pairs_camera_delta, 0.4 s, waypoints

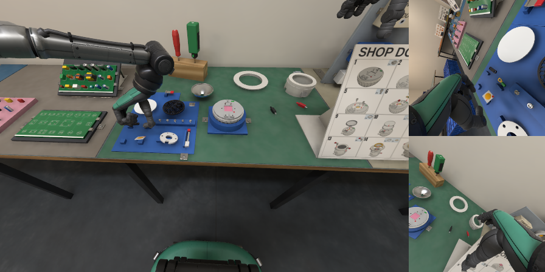R 294 -217 270, 1 61 79, 5 -79 61, 96, tips 15 -12 123, 21 106 124, 4 106 125, -13 107 122, -28 104 102. L -207 -23 459, 0 89 46, 99 7 -15, 22, tips 17 -21 106, 17 -72 107, 6 -44 74, -10 -40 66, -22 -39 59. Base. Head 3 37. Camera 1182, -1 -62 -79

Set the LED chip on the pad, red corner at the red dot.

R: position x=+0 y=-1 z=+0 thumb thumb_x=+0 thumb_y=+0 thumb_z=+0 index index_x=+0 index_y=+0 index_z=+0 middle middle_x=+0 middle_y=+0 middle_z=+0 ring ring_x=+0 ring_y=+0 ring_z=+0 little little_x=+0 little_y=+0 little_z=+0 | L: position x=-10 y=+35 z=+32 rotation rx=-3.4 ry=-11.1 rz=-8.4 grip=+1 thumb thumb_x=+0 thumb_y=+1 thumb_z=+0 index index_x=+0 index_y=+0 index_z=+0 middle middle_x=+0 middle_y=+0 middle_z=+0 ring ring_x=+0 ring_y=+0 ring_z=+0 little little_x=+0 little_y=+0 little_z=+0 | head pan=+0.0 tilt=-0.1
